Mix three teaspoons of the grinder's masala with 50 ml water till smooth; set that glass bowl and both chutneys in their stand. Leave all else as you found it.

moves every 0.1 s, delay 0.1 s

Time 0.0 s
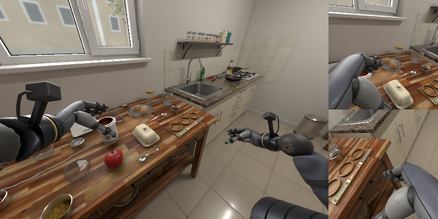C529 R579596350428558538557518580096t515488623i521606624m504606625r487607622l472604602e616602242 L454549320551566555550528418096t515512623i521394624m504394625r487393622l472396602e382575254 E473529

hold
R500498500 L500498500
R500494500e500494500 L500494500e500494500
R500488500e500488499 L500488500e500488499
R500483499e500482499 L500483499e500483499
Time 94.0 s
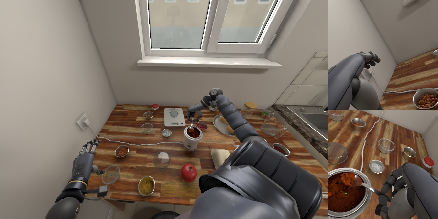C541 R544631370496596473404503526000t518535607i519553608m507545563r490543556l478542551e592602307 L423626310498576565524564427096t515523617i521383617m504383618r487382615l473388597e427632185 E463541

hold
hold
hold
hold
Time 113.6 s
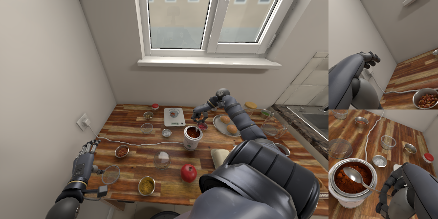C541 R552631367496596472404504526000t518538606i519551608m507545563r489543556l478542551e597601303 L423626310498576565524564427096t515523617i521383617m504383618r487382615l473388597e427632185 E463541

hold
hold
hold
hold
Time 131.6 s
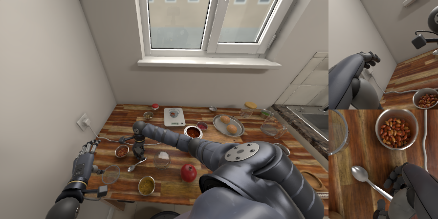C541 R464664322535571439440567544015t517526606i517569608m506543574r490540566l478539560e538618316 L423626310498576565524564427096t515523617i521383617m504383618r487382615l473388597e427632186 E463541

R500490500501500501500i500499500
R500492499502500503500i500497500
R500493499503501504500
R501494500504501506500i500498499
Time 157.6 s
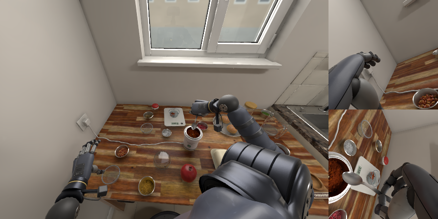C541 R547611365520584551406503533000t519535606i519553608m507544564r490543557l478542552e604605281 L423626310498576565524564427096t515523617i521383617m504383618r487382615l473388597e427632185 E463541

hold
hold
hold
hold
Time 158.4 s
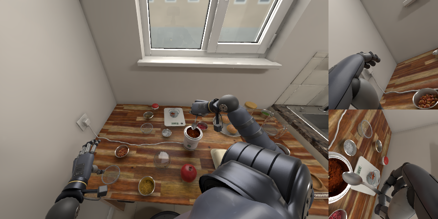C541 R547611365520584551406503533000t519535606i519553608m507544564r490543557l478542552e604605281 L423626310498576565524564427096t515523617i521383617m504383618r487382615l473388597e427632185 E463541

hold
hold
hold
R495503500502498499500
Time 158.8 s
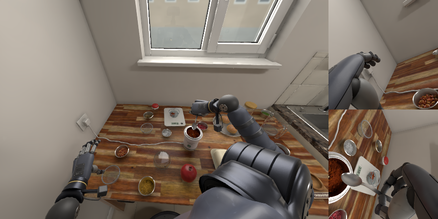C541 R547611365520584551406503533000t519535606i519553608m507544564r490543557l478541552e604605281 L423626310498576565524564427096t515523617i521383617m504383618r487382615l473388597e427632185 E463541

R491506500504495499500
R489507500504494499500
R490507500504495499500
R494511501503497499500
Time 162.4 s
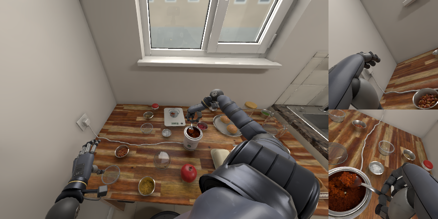C541 R543632370493597475403499525000t518535606i519553608m507544564r490543557l478541552e598596306 L423626310498576565524564427096t515523617i521383617m504383618r487382615l473388597e427632185 E463541

hold
R500500500
hold
hold
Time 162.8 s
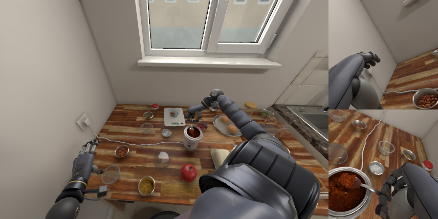C541 R543632369493597475403499525000t518535606i519553608m507544563r490543557l478542552e598596306 L423626310498576565524564427096t515523617i521383617m504383618r487382615l473388597e427632186 E463541

hold
hold
hold
hold
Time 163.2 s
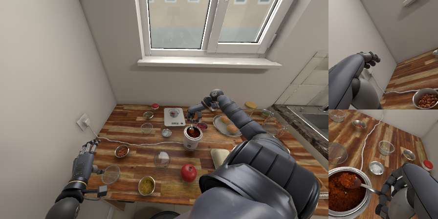C541 R543632370493597475403499525000t518535606i519553608m507544563r490543557l478542552e598596306 L423626310498576565524564427096t515523617i521383617m504383618r487382615l473388597e427632186 E463541

hold
hold
hold
hold
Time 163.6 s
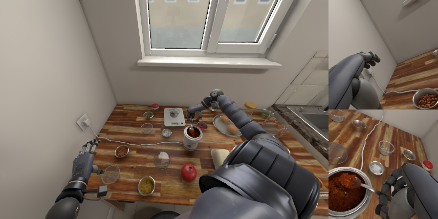C541 R543632370493597475403499525000t518535606i519553608m507544563r490543557l478542552e598596306 L423626310498576565524564427096t515523617i521383617m504383618r487382615l473388597e427632185 E463541

hold
hold
hold
hold
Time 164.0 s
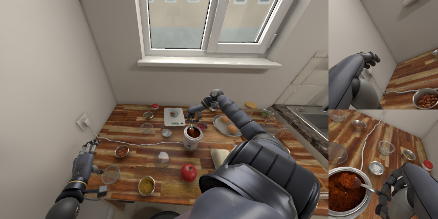C541 R543632370493597475403499525000t518535606i519553608m507544563r490543557l478542552e598596306 L423626310498576565524564427096t515523617i521383617m504383618r487382615l473388597e427632185 E463541

hold
hold
hold
hold
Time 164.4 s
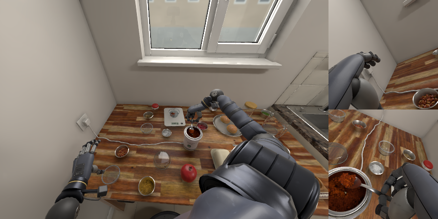C541 R543632370493597475403499525000t518535606i519553608m507544563r490543557l478542552e598596306 L423626310498576565524564427096t515523617i521383617m504383618r487382615l473388597e427632185 E463541

hold
hold
hold
hold
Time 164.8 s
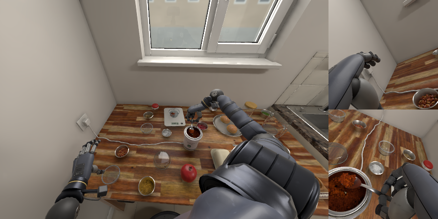C541 R543632370493597475403499525000t518535606i519553608m507544563r490543557l478542552e598596306 L423626310498576565524564427096t515523617i521383617m504383618r487382615l473388597e427632185 E463541

hold
hold
hold
hold
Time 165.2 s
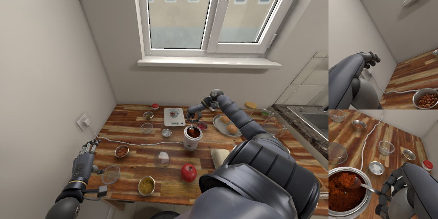C541 R543632370493597475403499525000t518535606i519553608m507544563r490543557l478542552e598596306 L423626310498576565524564427096t515523617i521383617m504383618r487382615l473388597e427632185 E463541

hold
hold
hold
hold
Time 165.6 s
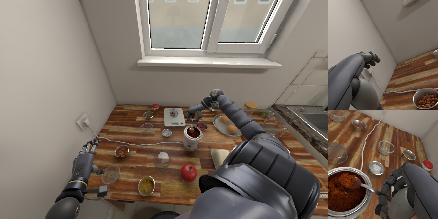C541 R543632370493597475403499525000t518535606i519553608m507544563r490543557l478542552e598596306 L423626310498576565524564427096t515523617i521383617m504383618r487382615l473388597e427632185 E463541

hold
hold
hold
hold
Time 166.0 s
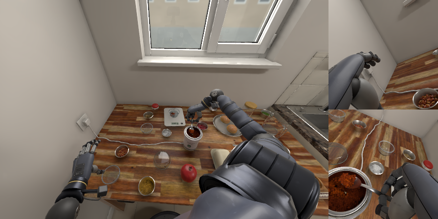C541 R543632370493597475403499525000t518535606i519553608m507544563r490543557l478542552e598596306 L423626310498576565524564427096t515523617i521383617m504383618r487382615l473388597e427632185 E463541

hold
hold
hold
hold
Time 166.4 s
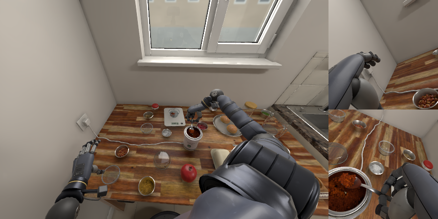C541 R543632370493597475403499525000t518535606i519553608m507544563r490543557l478542552e598596306 L423626310498576565524564427096t515523617i521383617m504383618r487382615l473388597e427632185 E463541

hold
hold
hold
hold
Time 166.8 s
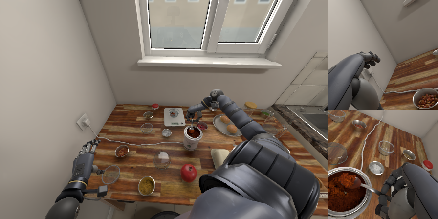C541 R543632370493597475403499525000t518535606i519553608m507544563r490543557l478542552e598596306 L423626310498576565524564427096t515523617i521383617m504383618r487382615l473388597e427632185 E463541

hold
hold
hold
hold
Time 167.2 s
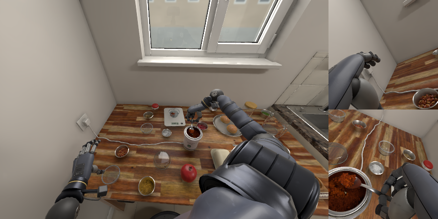C541 R543632370493597475403499525000t518535606i519553608m507544563r490543557l478542552e598596306 L423626310498576565524564427096t515523617i521383617m504383618r487382615l473388597e427632185 E463541

hold
hold
hold
hold
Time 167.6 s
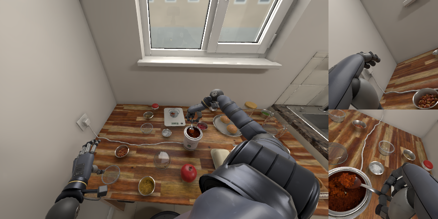C541 R543632370493597475403499525000t518535606i519553608m507544563r490543557l478542552e598596306 L423626310498576565524564427096t515523617i521383617m504383618r487382615l473388597e427632185 E463541

hold
hold
hold
hold
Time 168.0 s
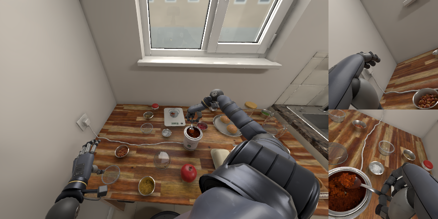C541 R543632370493597475403499525000t518535606i519553608m507544563r490543557l478542552e598596306 L423626310498576565524564427096t515523617i521383617m504383618r487382615l473388597e427632185 E463541

hold
hold
hold
hold
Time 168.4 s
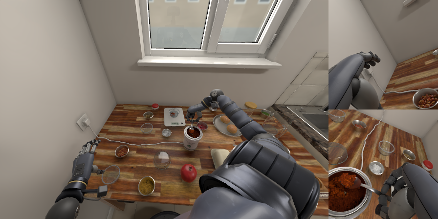C541 R543632370493597475403499525000t518535606i519553608m507544563r490543557l478542552e598596306 L423626310498576565524564427096t515523617i521383617m504383618r487382615l473388597e427632185 E463541

hold
hold
hold
hold
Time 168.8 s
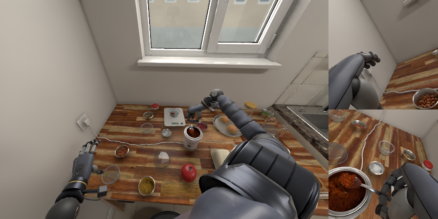C541 R543632370493597475403499525000t518535606i519553608m507544563r490543557l478542552e598596306 L423626310498576565524564427096t515523617i521383617m504383618r487382615l473388597e427632185 E463541

hold
hold
hold
hold
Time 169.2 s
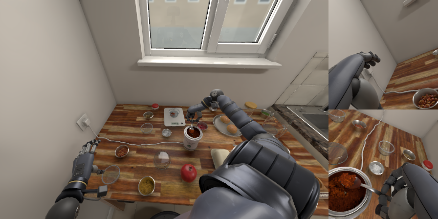C541 R543632370493597475403499525000t518535606i519553608m507544563r490543557l478542552e598596306 L423626310498576565524564427096t515523617i521383617m504383618r487382615l473388597e427632185 E463541

hold
hold
hold
hold
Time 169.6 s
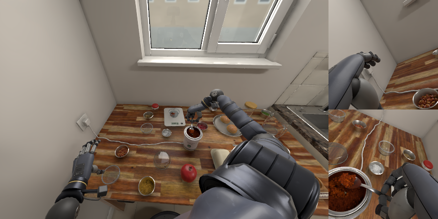C541 R543632370493597475403499525000t518535606i519553608m507544563r490543557l478542552e598596306 L423626310498576565524564427096t515523617i521383617m504383618r487382615l473388597e427632185 E463541

hold
hold
hold
hold
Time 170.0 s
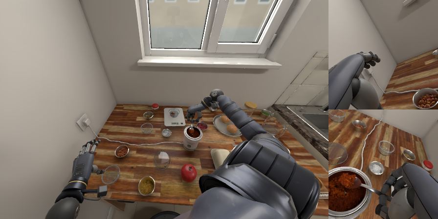C541 R543632370493597475403499525000t518535606i519553608m507544563r490543557l478542552e598596306 L423626310498576565524564427096t515523617i521383617m504383618r487382615l473388597e427632185 E463541

hold
hold
hold
hold
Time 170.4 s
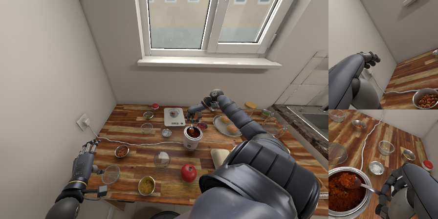C541 R543632370493597475403499525000t518535606i519553608m507544563r490543557l478542552e598596306 L423626310498576565524564427096t515523617i521383617m504383618r487382615l473388597e427632185 E463541

hold
hold
hold
hold
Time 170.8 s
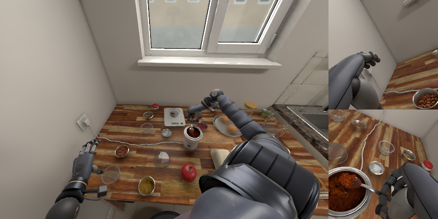C541 R543632370493597475403499525000t518535606i519553608m507544563r490543557l478542552e598596306 L423626310498576565524564427096t515523617i521383617m504383618r487382615l473388597e427632185 E463541

hold
hold
hold
hold
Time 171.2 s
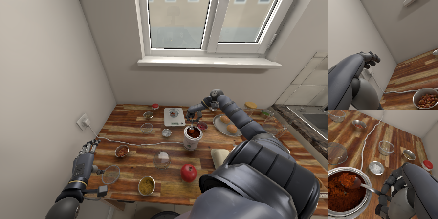C541 R543632370493597475403499525000t518535606i519553608m507544563r490543557l478542552e598596306 L423626310498576565524564427096t515523617i521383617m504383618r487382615l473388597e427632185 E463541

hold
hold
hold
hold
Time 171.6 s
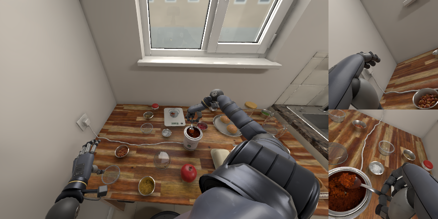C541 R543632370493597475403499525000t518535606i519553608m507544563r490543557l478542552e598596306 L423626310498576565524564427096t515523617i521383617m504383618r487382615l473388597e427632185 E463541

R500499501
R498495506500504500500
R497492514500508500500
R496490522500512500500
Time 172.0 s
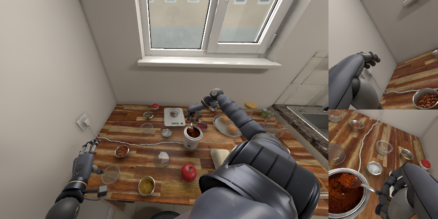C541 R543631371492597475404499528000t518535606i519553608m507544563r490543557l478542552e598596307 L423626310498576565524564427096t515523617i521383617m504383618r487382615l473388597e427632186 E463541

R495492528501516500500
R494499531501517499500
R495506531501517499500t500505498
R496509531501517500500t500506497i501494496m500501500l500500499
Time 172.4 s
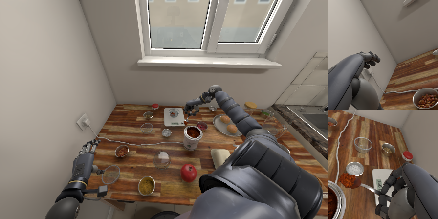C541 R541629382488597478412500547000t518535606i519553608m507544563r490543557l478542552e595595311 L423626310498576565524564427096t515523617i521383617m504383618r487382615l473388597e427632186 E463541

R497510531501518500500t500507497i501493496
R498510531501518500500t501508496i502492495
R498510531501518500500i502491494m500500499r500501499
R498510531501517499500t501509495
